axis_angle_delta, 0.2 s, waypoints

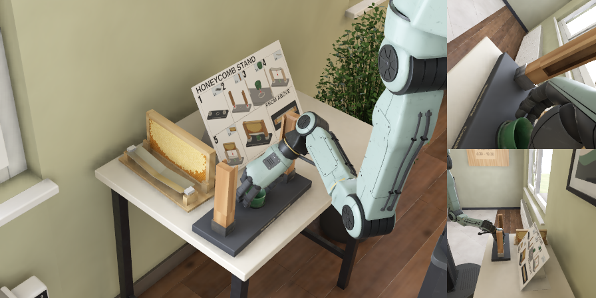R 444 -170 54, 30 -13 -94, 39 92 0, 59, tips 19 17 148, 31 95 150, 8 95 150, -13 48 78. Base. Camera -91 1030 1233, 37 -69 -61, -86 -51 5

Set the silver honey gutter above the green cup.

position: -0.1 0.0 0.2; rotation: -0.02 0.06 -1.00 0.5; gripper: 5.9; thumb: 0.0 0.0 0.0; index: 0.0 0.2 0.0; middle: 0.0 0.1 0.0; ring: 0.0 0.0 0.1
base: 0.1 0.0 0.0
